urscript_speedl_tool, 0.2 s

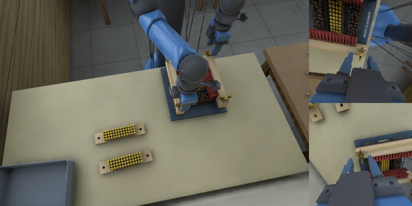R 97 633 269, 0 100 0, -17 0 99, 46. L 241 632 520, 0 100 0, -17 0 99, 46. Base. Camera 789, -1 92 39, 100 1 0

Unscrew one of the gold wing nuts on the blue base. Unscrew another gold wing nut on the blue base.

speedl(in_tool([-0.002, 0.006, 0.086, 0.00, 0.00, 0.04]), a=5) # right
rq_move(130) # right
speedl(in_tool([0.002, 0.006, 0.087, 0.00, 0.00, 0.00]), a=5) # left
rq_move(131) # left
set_base([0.000, 0.000, 0.00])
